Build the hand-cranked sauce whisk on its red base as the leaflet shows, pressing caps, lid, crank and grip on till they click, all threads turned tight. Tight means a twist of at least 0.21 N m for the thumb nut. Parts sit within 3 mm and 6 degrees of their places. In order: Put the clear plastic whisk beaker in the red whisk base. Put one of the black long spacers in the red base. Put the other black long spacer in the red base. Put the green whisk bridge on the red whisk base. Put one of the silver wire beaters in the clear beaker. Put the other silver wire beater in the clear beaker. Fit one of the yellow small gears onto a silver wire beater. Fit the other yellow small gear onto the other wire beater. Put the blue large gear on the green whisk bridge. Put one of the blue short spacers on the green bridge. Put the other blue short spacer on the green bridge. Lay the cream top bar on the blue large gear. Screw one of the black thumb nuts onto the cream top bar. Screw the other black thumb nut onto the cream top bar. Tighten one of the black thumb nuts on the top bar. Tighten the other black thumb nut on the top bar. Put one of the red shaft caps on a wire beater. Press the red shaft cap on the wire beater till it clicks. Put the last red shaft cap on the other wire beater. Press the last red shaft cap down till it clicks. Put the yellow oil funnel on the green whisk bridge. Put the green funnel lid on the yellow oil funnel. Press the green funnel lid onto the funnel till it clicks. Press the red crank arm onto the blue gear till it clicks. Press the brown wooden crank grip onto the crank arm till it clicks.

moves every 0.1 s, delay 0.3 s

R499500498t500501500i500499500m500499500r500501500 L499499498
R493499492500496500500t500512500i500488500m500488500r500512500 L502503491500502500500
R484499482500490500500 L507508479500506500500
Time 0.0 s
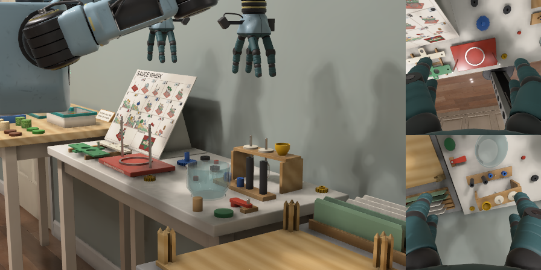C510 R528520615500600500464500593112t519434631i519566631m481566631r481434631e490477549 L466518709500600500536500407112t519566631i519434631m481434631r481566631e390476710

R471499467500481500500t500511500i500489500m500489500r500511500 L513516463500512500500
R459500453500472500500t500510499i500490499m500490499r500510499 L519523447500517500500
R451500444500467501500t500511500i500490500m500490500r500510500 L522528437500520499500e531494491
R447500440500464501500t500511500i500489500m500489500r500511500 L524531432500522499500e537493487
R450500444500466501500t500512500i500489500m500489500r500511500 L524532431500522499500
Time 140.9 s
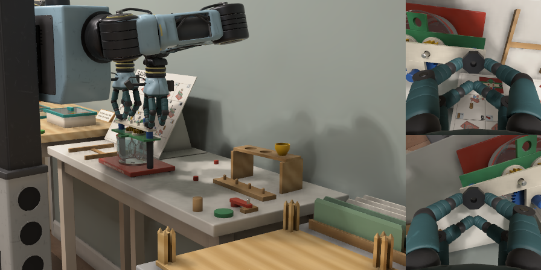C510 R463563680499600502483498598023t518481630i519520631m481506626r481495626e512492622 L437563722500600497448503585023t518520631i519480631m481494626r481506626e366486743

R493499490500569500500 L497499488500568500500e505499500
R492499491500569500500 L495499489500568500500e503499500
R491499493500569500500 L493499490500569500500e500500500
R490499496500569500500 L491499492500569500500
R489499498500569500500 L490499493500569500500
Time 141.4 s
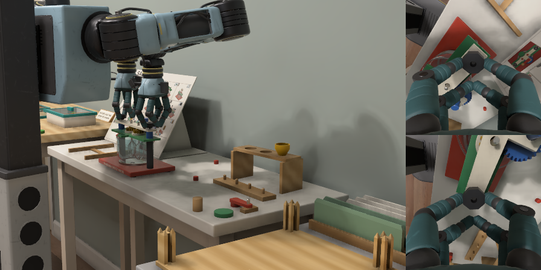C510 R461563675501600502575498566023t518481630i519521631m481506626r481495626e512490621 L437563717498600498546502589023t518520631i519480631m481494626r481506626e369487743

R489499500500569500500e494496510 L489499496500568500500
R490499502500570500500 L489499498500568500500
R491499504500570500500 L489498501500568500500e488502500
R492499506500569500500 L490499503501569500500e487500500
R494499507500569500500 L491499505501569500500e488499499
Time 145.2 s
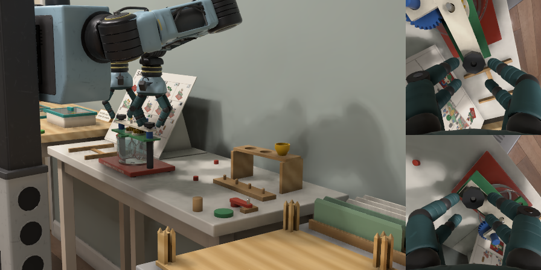C510 R458563684498600499400498503038t518473631i519528631m481527631r481473631e507486629 L431563723502600500407502464039t518527631i519473631m481473631r481527631e358489742

R491500491501431500500e499502502 L495499488500431500500e502496500
R493500490500431500500e500502501 L497499487500431500500e506496500
R495500489500431500500e501503499 L500499487500431500500e508497501
R497499488500431500500e503503497 L502499488500431500500e511497501
R499499488500432500500e504502495 L504499489500431500500e513497501
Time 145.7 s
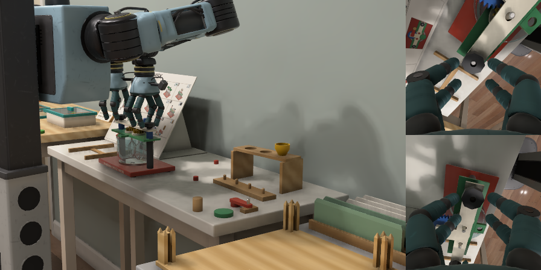C510 R454563681500600498449498414038t518473631i519528631m481527631r481473631e506488630 L428563719501600502485502401039t518527631i519473631m481473631r481527631e357489742

R502499488500432500500e505502493 L506499489500432500500e515497501
R504500488500432500500e506502491 L508499491500432500500e515497501
R506500489500431500500 L509499493500431500500e516497500
R508500491500431500500 L510500495500431500500
R509500493500431500500 L511500497500431500500
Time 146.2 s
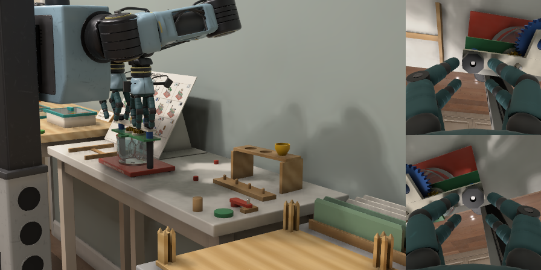C510 R454563677502600498540498408038t518473631i519528631m481527631r481473631e508488629 L429563715499600502572502431039t518527631i519473631m481473631r481527631e361488743

R510499495500431500500 L511500500500432500500
R511500497500431500500 L510499502500431500500e511497499
R511500500500431500500 L509499504500431500500
R510500502500431500500 L508499506500431500500
R509499504500432500500e502502496 L506500508500432500500
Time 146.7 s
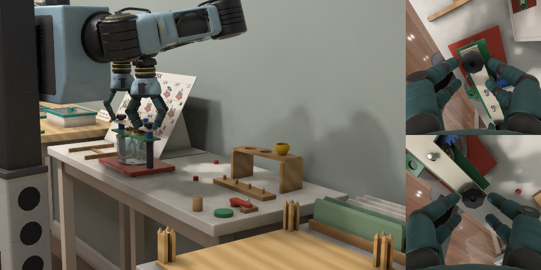C510 R458563674502600501600498501038t518473631i519528631m481527631r481473631e511490623 L435563715498600500592502539039t518527631i519473631m481473631r481527631e368487743

R508499506500432500500e501499497 L504500509500432500500
R506499508500431500500 L502499510500431500500
R504500509500431500500 L500499510500431500500e496497499
R502499510500431500500 L497499510500431500500
R500500509501435500500 L495500509500436500500
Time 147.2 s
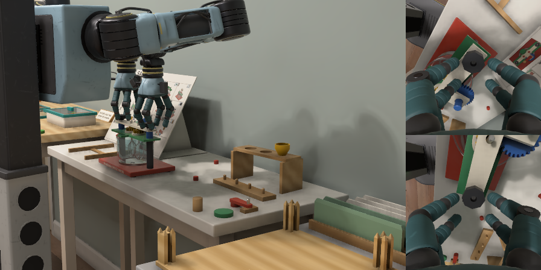C510 R462563677500600502548498588038t518473631i519528631m481527631r481473631e513491621 L437563719499600498511502599039t518527631i519473631m481473631r481527631e368487743

R499500506501455500500 L496500506500455500500
R499500502501477500500
R500499500
L500499498500499501500
hold
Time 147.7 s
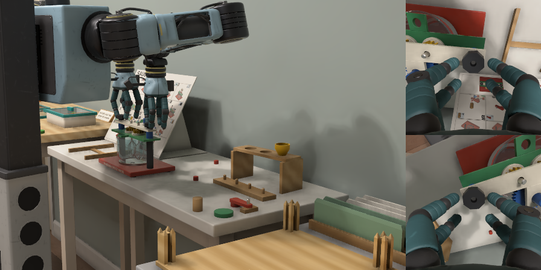C510 R463563680498600502469498595038t518473631i519528631m481527631r481473631e512492622 L436563722501600497435503576039t518527631i519473631m481473631r481527631e365486742

hold
Rt500505500i500494500m500495500r500505500 Lt500495500i500506500m500505500r500494500
Ri500489500m500490500 Lt500490500i500510500r500490500
Rt500505500i500495500m500496500r500505500 Li500505500m500505500r500495500
Rt500505500i500494500m500496500r500505500 Lt500496500i500505500m500505500r500495500
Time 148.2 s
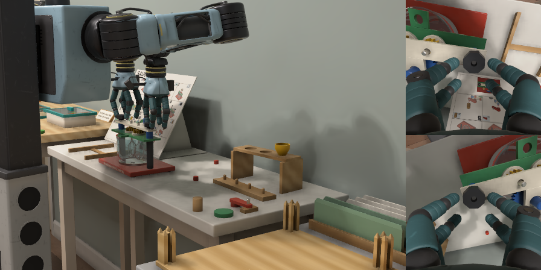C510 R463563680498600502468498595038t518473631i519527631m481527631r481473631e512492622 L436563722500600497434502575038t518527631i519473631m481473631r481527631e365486742

Rt500505500i500500499m500497500r500505500 Lt500502500i500501500m500505500r500497500
Rt500501500i500497499m500499500r500501500 Lt500496499i500507498m500505499r500495499
Rt500506498i500488496m500491497r500509497 Lt500489496i500516494m500513495r500487495
Rt500512495i500478492m500483493r500517493 Lt500483494i500523490m500520491r500479491
R500500498500504500500t500516493i500473488m500478490r500522490 L500499499500504499500t500482493i500524490m500519491r500481491
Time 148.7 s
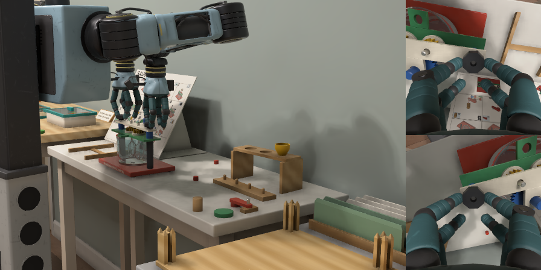C510 R463563680498600502468498595027t518479632i519522631m481519631r481481631e512492622 L436563722500600497434502575027t518522631i519479631m481482631r481518631e365486742

R500500495500523500500i500474489m500484493r500516493 L502499495500523499500i500525490r500487494
R500499491500546500500t500516494i500473489m500490496 L503499492501546500500m500509496
R499499489500562500500 L503499489501562500500e511499500
R497499488500568500500e501494497 L502499488500567500500i500525489e512498499
R495499488500569500500e499493499 L500499488500568500500
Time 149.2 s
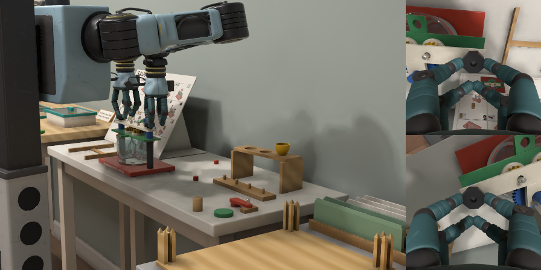C510 R463563679499600502492498600023t518480630i519520631m481505626r481494626e513492621 L437563721500600497455503589023t518520630i519480631m481494626r481505626e366487743

R493499490500569500500 L497499488500569500500
R491499491500569500500 L495499489500569500500
R490499493500569500500 L493499490500569500500e501500500
R489499495500569501500 L491499492500569500500
R489499498500569501500 L490499493500569500500
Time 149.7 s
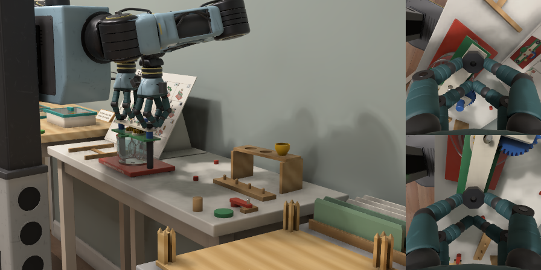C510 R461563675502600502582497557023t518481630i519520631m481505626r481494626e512490621 L437563716498600499555502584023t518520630i519480631m481493626r481505626e369487743

R489499500500569501500 L489499496500568500500
R489499502500569500500e493497511 L489499498500568500500e491500500
R490499504500569500500e493496511 L489499501500569500500
R492499506500569500500 L490499503500569500500
R494499508500569500500 L491499505500569500500
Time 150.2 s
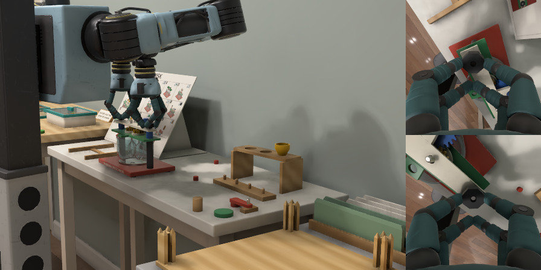C510 R456563675502600500590498456023t518480630i519520631m481505626r481494626e510490625 L432563714498600501600502494023t518520630i519480631m481493626r481505626e366488743

R496499509500569500500 L492499506500569500500
R498499509501569500500 L494499508500569499500
R500499509501569500500 L496499509500569499500e486503499
R503499509500569500500 L498498510500569500500e490501499
R505499508500569500500 L501498510501569500500e494499499
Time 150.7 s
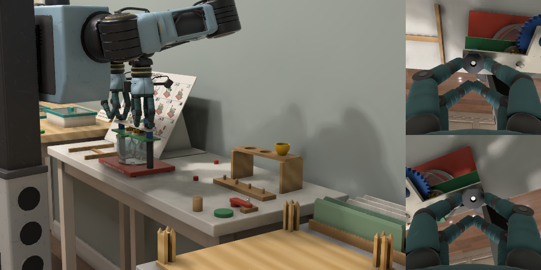C510 R453563679501600498505497400023t518480631i519520631m481505626r481494626e507489630 L428563717500600502543502410023t518520630i519480631m481493626r481505626e360489743

R507499507500569499500e499494500 L503499509500568500500e496500500
R509499505500569499500e500493498 L505499508500568500500
R510499503500569500500e501492496 L507498507500569500500
R511499501501569500500 L509498505500569500500
R511499498500569500500 L510498503500569500500
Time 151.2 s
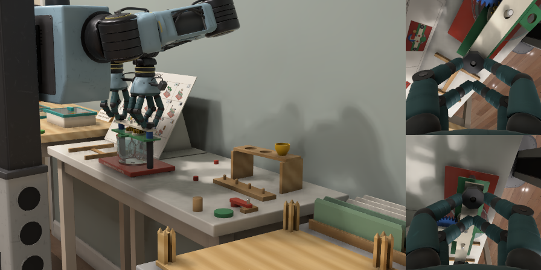C510 R456563683499600498415498447023t518480631i519520631m481505626r481494626e506487630 L428563722502600501443502418023t518520630i519480631m481493626r481505626e356490742

R510499496500565499500 L510498501500565499500
R507499496500545500500 L507498500500545499500
R503498497500523500500 L504498499500523500500
hold
hold
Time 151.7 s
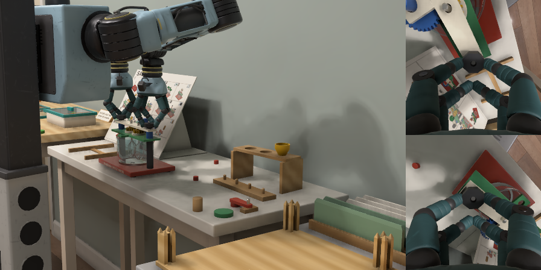C510 R460563683498600500409498541023t518480631i519520631m481505626r481494626e508484627 L433563724502600499400502502023t518520630i519480631m481493626r481505626e359490743

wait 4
R500498498
hold
hold
Rt500509498i500486496m500495498r500505498 Lt500492498i500513496m500505498r500495498
Rt500499500i500499500m500499500r500499500 Lt500501500i500501500m500499500r500499500
Rt500498500i500502500m500502500r500498500 Lt500502500i500498500m500498500r500502500
Rt500496499i500504499m500504500r500496500 Lt500504500i500496500m500496500r500504500
Rt500493500i500507499m500514502r500489502 Lt500506500i500493500m500489502r500514502
Rm500516503r500486503 Lt500507500m500486503r500516503
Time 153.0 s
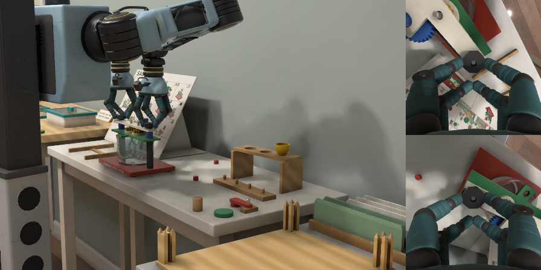C510 R460563683497600500411498546026t518479631i519521632m481506627r481492627e508484627 L433563724502600499400502508026t518522631i519479631m481492627r481506627e360490743

R500499499t501498500i500503499m500515503r500486503 Lt500502500i500497499m500486503r500515503
Ri500501500m500510502r500490502 Lm500490502r500510502
R498499499500487500500m500506501 L497500498500487500500r500506502e500496499
R494500500500465500500m500504501r500496501 L494500498500465500500m500496501r500504501
R491500500500445500500 L491499496500445500500i500500501
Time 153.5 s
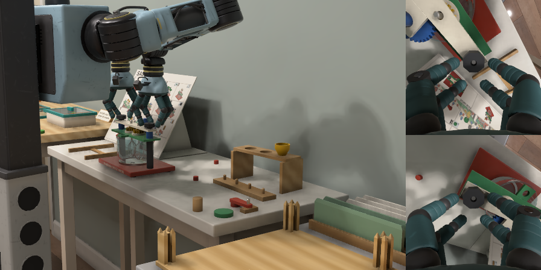C510 R460563683497600500411498546039t518473631i519528631m481522630r481478630e508484627 L433563724502600499400502508039t518528631i519473631m481478630r481522630e360490743

R489499500501434500500i500499500 L490499495500435500500
R489499497501432500500 L490499493500432500500
R489499495500431500500 L492500491500431500500e498497499
R490500492500431500500 L494499489501431500500
R492500491500431500500 L496499488500431500500
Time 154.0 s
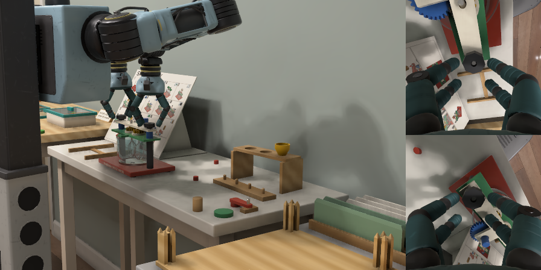C510 R457563684498600499402498482038t519473631i519527631m481526631r481473631e507487629 L430563723502600500416502446038t518527631i519473631m481473631r481526631e357490742

R494500490500431500500e500502501 L498499487500431500500
R496500489500432500500e501501499 L501499488500432500500
R498500488500432500500e503500496 L503500488500432500500
R501500487500432500500e505501493 L505500489500431500500
R503499488500431500500e507502491 L507500490500431500500
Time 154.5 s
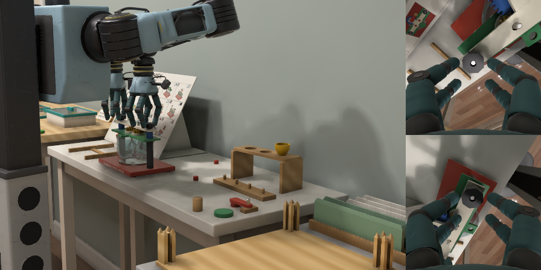C510 R454563680500600497468498405037t519473631i519527631m481527631r481473631e507488630 L428563719501600502507502400037t518527631i519473631m481473631r481527631e358489742

R505499489500431500500e507502490 L509499492500431500500
R507499490500431500500e507502489 L510499494500431500500
R508500491500431500500e507501488 L511499496500431500500
R509500494500431500500 L511499498500431500500
R510500496500431500500 L511499501500432500500e510496500
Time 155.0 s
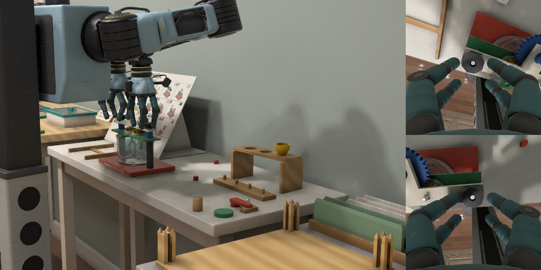C510 R455563676502600499567498426037t519473631i519527631m481527631r481473631e509489627 L431563715499600502590502457037t518527631i519473631m481473631r481527631e364488743

R511499499500432500500 L509500503500432500500e510496499
R511499501500432500500 L508500505500432500500e507496499
R510500503500431500500 L507500507500431500500
R508500505500431500500 L505499509500431500500
R507500507500431500500 L503499510500431500500
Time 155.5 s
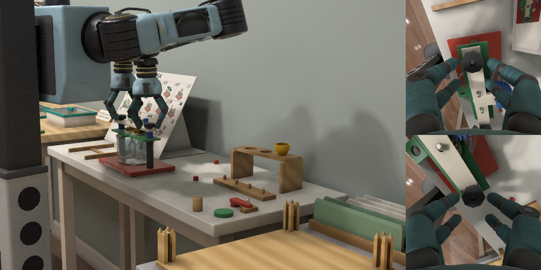C510 R459563674502600502598498522037t519473631i519527631m481527631r481473631e512490622 L435563715498600499582502557037t518527631i519473631m481473631r481527631e369486743

R505499509500431500500 L501499510501432500500e496499500
R503499509500431500500 L498500510500432500500e495498499
R501499510500431500500 L496499509500432500500
R500500508500444500500 L496499507500444500500
R499500505500467500500 L497499504500466500500
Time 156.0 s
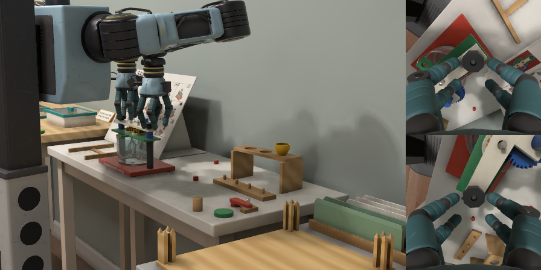C510 R463563678500600502528498596037t519473631i519527631m481527631r481473631e513492621 L437563720499600498490502599037t518527631i519473631m481473631r481527631e367486743

hold
R500499499501497500500
hold
hold
hold
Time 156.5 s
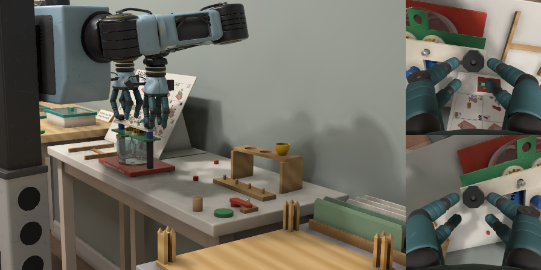C510 R463563681498600501468498595037t519473631i519527631m481527631r481473631e512493622 L436563722501600497434503575037t518527631i519473631m481473631r481527631e365486742

R499500499
Rt500505500i500494500m500495500r500505500 Lt500495500i500506499m500505500r500495500
Rt500501500i500497500m500498500r500502500 Lt500490500m500510500r500490500
Rt500506499i500489498m500490498r500511498 Lt500496500m500504500r500496500
Rt500504500i500495500m500496500r500505500 Lt500498500i500505500m500504500r500496500
Ri500499500m500496500 Lt500501500i500501500m500503500r500497500
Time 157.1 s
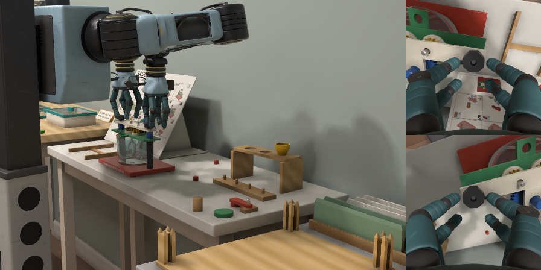C510 R463563680498600502468498595032t519476631i519524631m481524631r481476631e512493622 L436563722501600497434503575030t518522631i519476631m481477631r481523631e365486742

Rt500498501i500502500m500497501r500503501 Lt500493498i500508498m500509498r500491498
Rt500502499i500493498m500496499r500505499 Lt500487496i500517494m500517494r500483494
Rt500509497i500483494m500487495r500513495 Lt500482493i500523490m500522490r500478490
Rt500515495i500475491m500480491r500520491 Lm500517492r500484492
Ri500476490m500482492r500518491 Lt500483494i500524490r500489495
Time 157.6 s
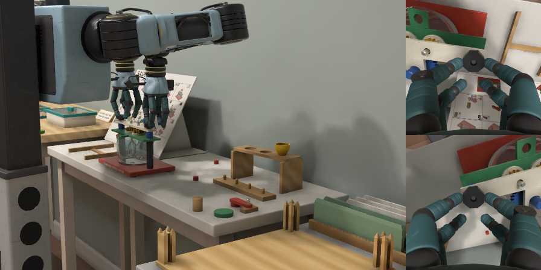C510 R463563680498600502468498595028t519478631i519522631m481518631r481482631e512493622 L436563722501600497435503576025t518520631i519479631m481487629r481513629e365486742

R500499497500504500500t500516495i500475490m500488495r500513494 L500499497500504500500
R501499494500523500500r500509496e501496497 L502499495501523500500
R501499490500546500500e500494497 L504499491501546500500
R499499488500562500500 L503499489500562500500
R497500488500567500500 L502499487500567500500
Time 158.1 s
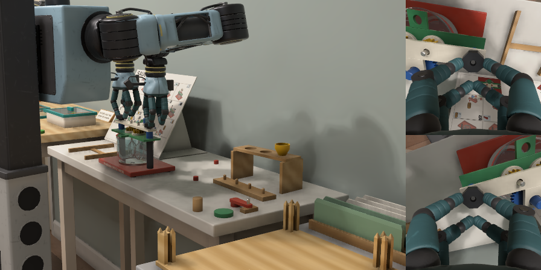C510 R463563680498600502476498597023t519480630i519520631m481506626r481494626e512493622 L436563722501600497441503581023t518519630i519480631m481494626r481505626e365486742

R495500488500568500500 L499499487500568500500e507499500
R493499489500569500500 L497499487500569500500e506499500
R492499491500569500500 L495499488500569500500e503499500
R490499493500569500500 L493499490500569500500e501501500
R489499495500569500500 L491499492501568500500e498501500
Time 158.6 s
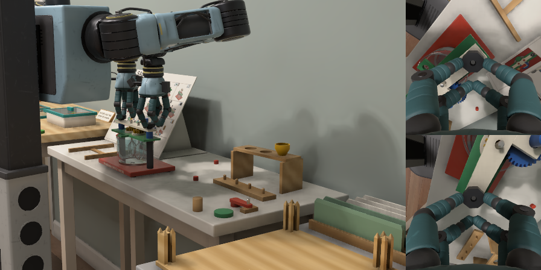C510 R461563676501600502568498573023t519481630i519520631m481506626r481494626e513491621 L437563717499600498536502593023t518519630i519480631m481494626r481505627e369486743

R489500497500569500500 L490499493501568500500e496501500
R489499499500569500500 L489499496500568500500e493502500
R489499502500569500500 L488499498500569500500e490503500
R490499504500569500500 L489499501500569500500e488503500
R492499505500569500500 L489499503500569500500e486503500
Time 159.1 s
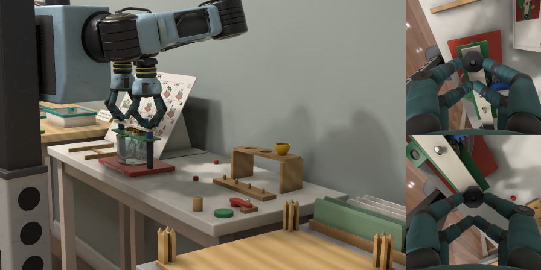C510 R457563675503600500597498476023t519480630i519520631m481506626r481494626e511490624 L433563714498600501599502515023t518519630i519479631m481494626r481505627e367487743

R493499507500569500500 L490499505500569500500e487503499
R495499508500569500500 L492499507500569500500e487503499
R498499509501569500500 L494499509501568500500e487503499
R500499509501569500500 L496499510501568500500e489502499
R502499509500569500500 L499499510500568500500
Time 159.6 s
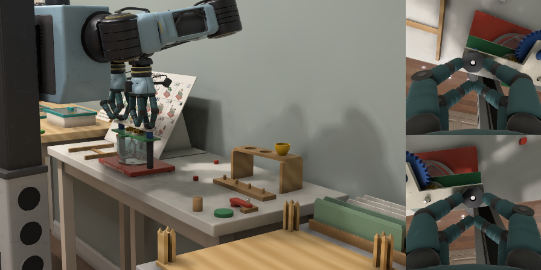C510 R454563678502600498526497403023t519480631i519519631m481506626r481494626e508489629 L429563716499600502561502421023t518519630i519479631m481494626r481505627e361488742

R504499508500569500500e498496502 L501499510500569500500
R507499507500569500500e499495500 L504499510500569500500
R508499505500569500500e500494498 L506498509500569499500
R510499503500569500500e502494495 L508498507500569500500
R511499501500569500500 L509498506500569500500
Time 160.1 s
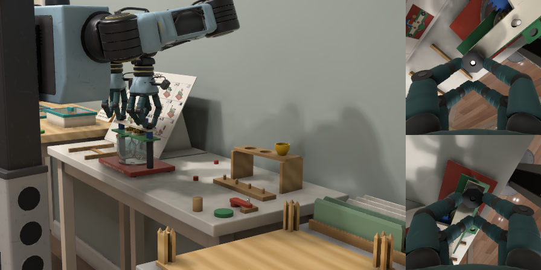C510 R455563682499600498429498430023t519480631i519519631m481506626r481494626e507488630 L428563721501600502461502408023t518519630i519480631m481494626r481505627e357489742

R511499498500569500500 L511499503500568500500
R510499497500565500500 L511499501500565499500
R507499496500546500500 L508498500500545499500e509498500
L504498499500523500500
hold
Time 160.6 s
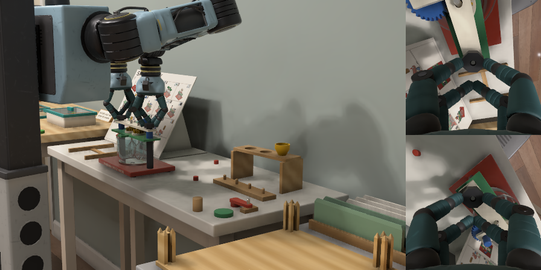C510 R459563683497600499404498527023t519480631i519519631m481506626r481494626e508485627 L432563724502600499401502488023t518519631i519480631m481494626r481505627e359490743

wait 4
L500498498
hold
L501497498
hold
hold
Rt500512496i500481493m500493497r500507497 Lt500487496i500519493m500508496r500493496
Rt500504499i500493498m500498499r500502499 Lt500496499i500507498m500503499r500497499
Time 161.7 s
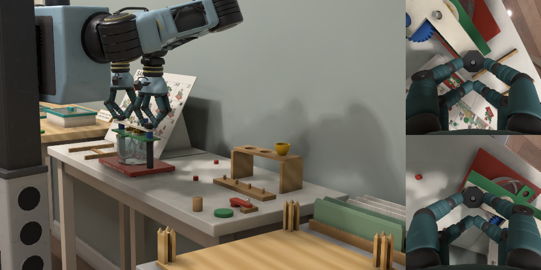C510 R460563683497600500411498546024t519480631i519520631m481506626r481494626e508485627 L433563724502600499400502508024t518520631i519480631m481494626r481506627e360489742

Rt500499500i500501500m500501500r500499500 L500498498t500501500i500499500m500499500r500501500
Rt500497500i500503500m500503500r500497500 Lt500503500i500497500m500497500r500503500
Rt500495500i500505500m500505500r500495500 Lt500504500i500495500m500495500r500505500
Rt500492500i500507500m500514503r500486503 Lt500507500i500491500m500486503r500515503
Rt500496500i500505499m500515503r500485503 Li500495500m500485503r500516503
Rt500499500i500502499m500514503r500486503 Lt500502500i500498500m500486503r500514503
Rm500509502r500491502 Li500501500m500491502r500509502
hold
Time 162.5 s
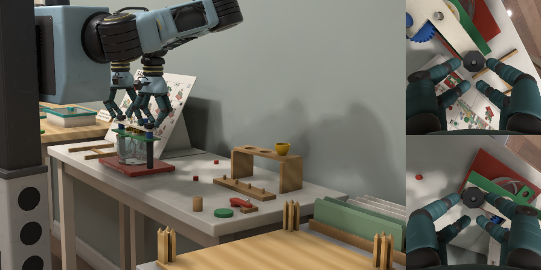C510 R460563683497600500411498546039t519472631i519527631m481517629r481483629e508485627 L433563724502600499400502508039t518528631i519472631m481483629r481517629e360489742

R499499499500496500500m500503501r500497501 L499499498500496500500m500497501r500503501
R496499500500477500500i500500501 L496499498500476500500
R493500501501455500500 L492499497500454500500
R490500500501438500500 L490499496500438500500
R489500498500433500500 L490499494501433500500e494498499
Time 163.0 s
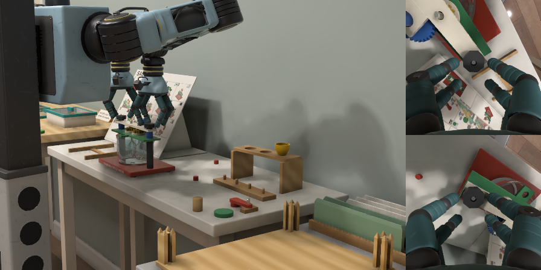C510 R460563683497600500410498543038t519473631i519527631m481526631r481474631e508485627 L433563724502600499400502505038t518527631i519473631m481474631r481526631e360489742

R489499496500431500500 L491499492501432500500
R490500494500431500500e497503506 L493500490500432500500
R491500492500431500500e498502504 L496500489500431500500
R493500490501432500500e500500500 L497499487500431500500
R495499489501432500500 L500499487500431500500
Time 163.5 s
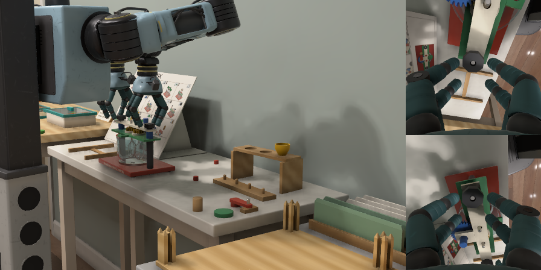C510 R455563683499600498418497443038t519473631i519527631m481526631r481474631e507488630 L429563721502600501446502416038t518527631i519473631m481473631r481527631e356489742

R497499488500431500500 L502499487500431500500
R499499488500431500500 L504499488500431500500e514496501
R502500488500431500500 L506500490500432500500e515495501
R504500488500432500500 L508500492500432500500e517495500
R506500489500432500500 L509500493500432500500e516497500
